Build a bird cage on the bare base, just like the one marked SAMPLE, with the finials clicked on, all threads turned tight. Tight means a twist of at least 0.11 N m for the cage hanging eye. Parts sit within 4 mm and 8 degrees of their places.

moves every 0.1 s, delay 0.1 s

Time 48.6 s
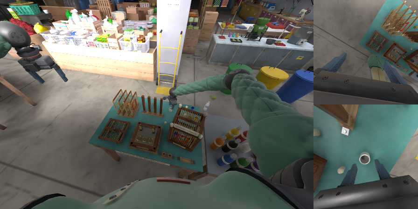C549 R537722430500600500465500594052e606584361 L359589364500600500599500513110e307551249 E493549

R499517498
R500517498
R501512499
R501504499500500500500
hold
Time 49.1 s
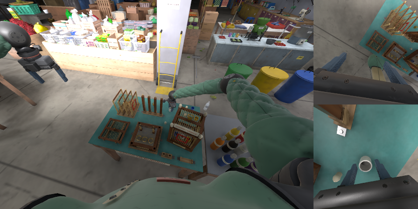C549 R537731429500600500465500594052e603591360 L359590364500600500599500513110e307551248 E493549

hold
R501499499500500500460
R501499499500500500460
R500499499500500500460
hold
R501498499500500500490
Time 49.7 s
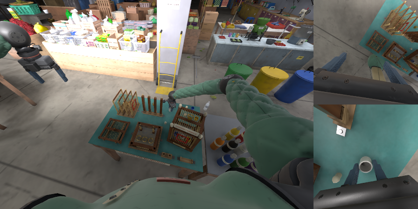C549 R537732429500600500465500594040e602591360 L359589364500600500599500513110e307551249 E493549

R501498499500500500490
R501498499500500500490
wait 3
R501497499
R501488499
R501475499
R500458498
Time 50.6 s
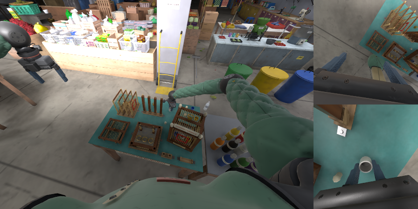C549 R537730429500600500465501594035e603590360 L359590364500600500599500513110e307551248 E493549

R500445497500501500500e511468504
R498439495
R496437492499501500500
R493437488499502500500
R492439485500503500500e510467499
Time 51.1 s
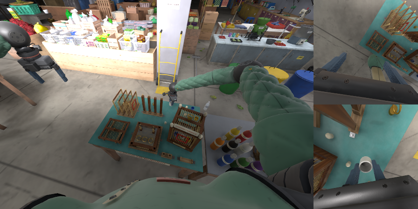C549 R535705427500600500466500594035e613570360 L359589364500600500599500513110e307551248 E493549

R488443481500503500500e504468501
R484445476499504500500
R479452468499505500500
R476460464499506500500
R472472459499507500500
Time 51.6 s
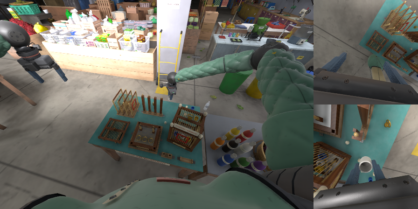C549 R527672416500600500473500596035e621551358 L358589364500600500599500513110e307551249 E493549

R469482455499507500500e485491507
R467492452500508500500
R466501451500508500500
R465508449499508500500
R465513449499508500500
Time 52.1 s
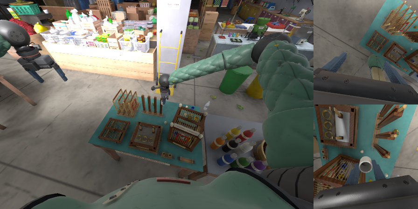C549 R510664392500600500487500599035e616545361 L358589364500600500599500513110e307551249 E493549

R466517450500508500500e467517514
R467520452500508500500e464519514 Le501501508
R468524452500508501500e462524513 Le501501508
R469526455500508501500
R471530456500507500500
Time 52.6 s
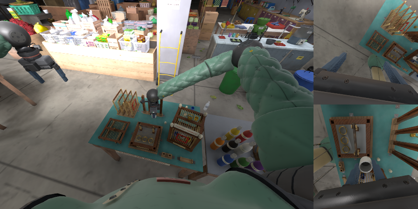C549 R493673368501600500501500600035e600554367 L359589364500600500599500513110e307551249 E493549

R471535458500507500500
R475542462500506501500
R479546468500505501500e465544500
R485549476501504500500e469543497
R489550482501503500500e474542495
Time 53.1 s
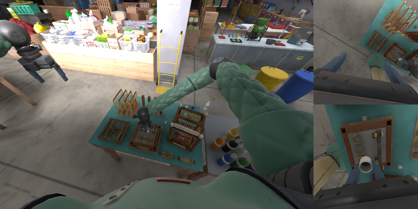C549 R477696345500600499514501599035e582574370 L359589364500600500599500513110e308551249 E493549

R495541489e483534494
R499526496e490520496
R501513499500500501500
R501503499
hold
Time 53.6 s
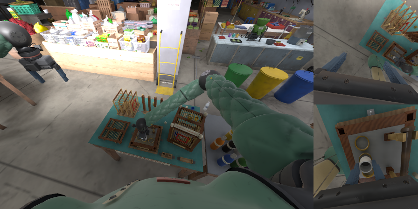C549 R474715340500600500517500599035e575589367 L359590364500600500599500513110e308551249 E493549

hold
hold
R500501499
R500503499
R501504499
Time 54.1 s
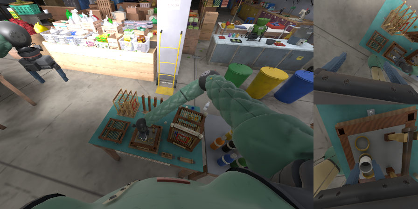C549 R473716340500600500517500599035e574590367 L359589364500600500599500513110e308551250 E493549

R501505499
R501505498
R501504498
R501504499
R501505500
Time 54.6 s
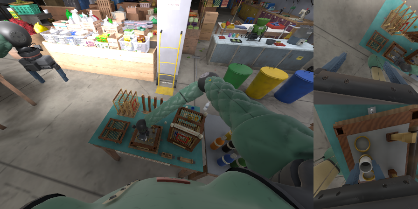C549 R473719340500600500517500599035e574592367 L359589364500600500599500513110e308551250 E493549

R501504500
hold
R501499499
hold
hold
hold
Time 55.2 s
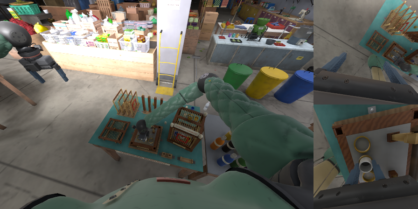C549 R473720340500600500517500599035e574593366 L359590364500600500599500513110e308551250 E493549

hold
hold
R502499500500500500517
hold
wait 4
R501492499
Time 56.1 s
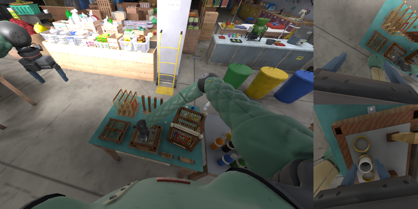C549 R473720340500600500517500599052e574593366 L359589364500600500599500513110e308551250 E493549

R501482499
R502468501
R504453504e508470507
R509446512e514462507
R515447522e521460505
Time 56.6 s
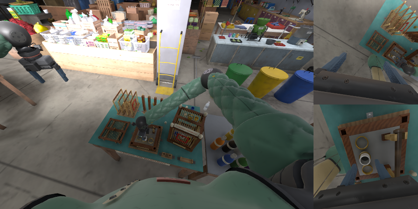C549 R474707341500600500517500599052e577584368 L359589364500600500599500513110e308551249 E493549

R521453531500500500500e526462502
R526461538e529466499
R531467543e532470496
R535473545e534476493
R537479544e531481492
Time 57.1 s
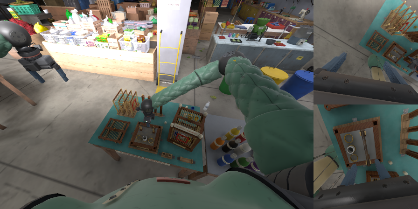C549 R484685357500600500517500599052e594563368 L359589364500600500599500513110e308551250 E493549

R539483545e530485491
R541488543e529490490
R543489543e526491490
R545492541e526494489
R547494541e524498489
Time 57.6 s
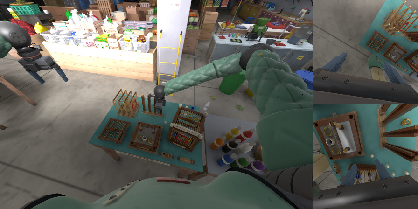C549 R506675384500600500517500599052e613554362 L359589364500600500599500513110e307551249 E493549

R548496538e522500489
R550499536e521502489
R553499536501500500500e520503489
R552501532e518506489
R553503530e516507490
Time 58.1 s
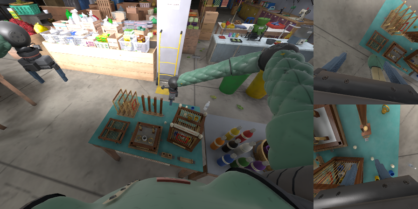C549 R529674404500600500517500599052e628552354 L359589364500600500599500513110e307551249 E493549

R555505530e515509490
R557510527e513511491
R556512524e511513492
R557516522e508515494
R556520520e505518496
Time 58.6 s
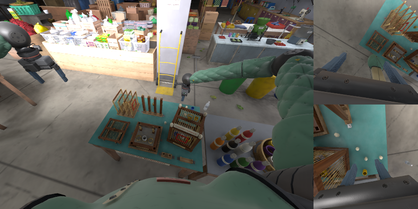C549 R561679421500600500517500599052e639555347 L358589364500600500599500513110e306551249 E493549

R553524518e503519496
R551531515e498524500
R544537512
R539544509
R530547507
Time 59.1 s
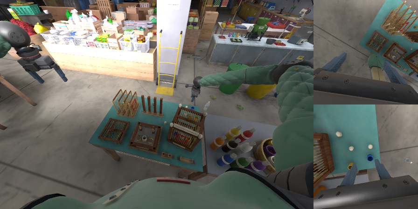C549 R588694431500600500517500599052e643564343 L358589364500600500599500513110e306551249 E493549

R522552503
R513548501
R506535500e477528510
R500519499e482518508
R500506499
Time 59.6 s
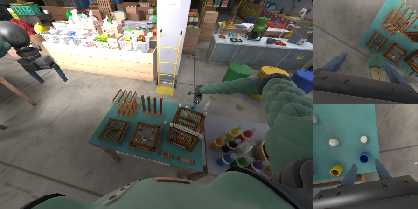C549 R599719434500600500517500599052e637580344 L358589364500600500599500513110e306551248 E493549

hold
hold
hold
hold
hold
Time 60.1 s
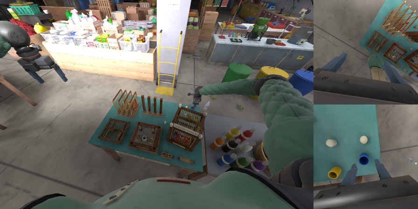C549 R599721434500600500517500599052e636582345 L358589364500600500599500513110e306551249 E493549

R500499499
R500499498
hold
hold
hold
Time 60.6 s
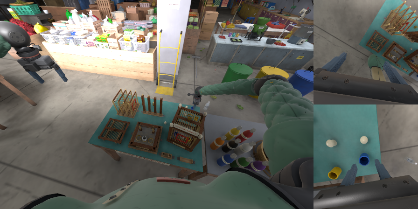C549 R599721434500600500517500599052e636582345 L358589364500600500599500513110e306551248 E493549

R500504497
R500510496
R500516496
R500518497
R501516497
